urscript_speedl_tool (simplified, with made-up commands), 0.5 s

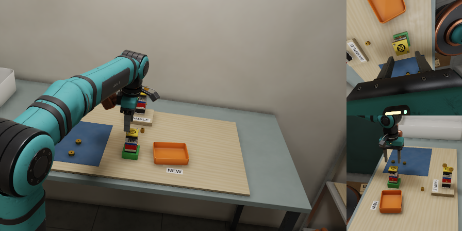R -69 675 987, 0 100 0, -7 0 -100, 56. Camera 1652, 7 53 84, 99 -13 0

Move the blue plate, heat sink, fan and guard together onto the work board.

speedl(in_tool([0.011, -0.003, 0.018, 0.00, 0.00, -0.01]), a=5)
rq_move(124)
